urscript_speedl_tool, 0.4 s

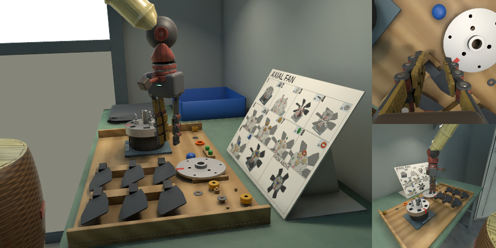R -54 279 850, 3 100 5, 83 1 -55, 31. Base. Camera 387, -1 28 96, 100 3 0

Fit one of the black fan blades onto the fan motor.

speedl(in_tool([-0.070, -0.015, 0.004, 0.10, 0.05, -1.55]), a=5)
rq_move(195)
set_base([0.000, 0.000, 0.000])
